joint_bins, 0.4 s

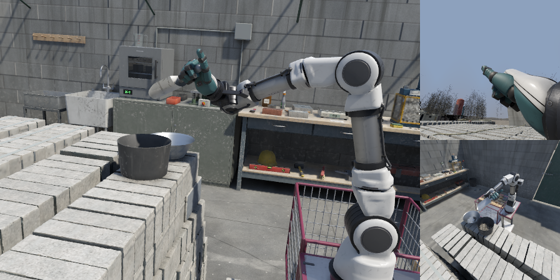R joints 91 8 -20 107 121 88 -93, 325 -641 1405, 92 -35 -17, 1 -43 90, 0, tips 70 93 80, 22 41 62, 6 39 53, -12 41 47. Camera 1179 -399 1481, -95 -17 -26, -20 98 7

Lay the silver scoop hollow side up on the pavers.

145 139 113 104 124 103 226 0 128 128 128 128 128 128 128 128 128 128 128 128
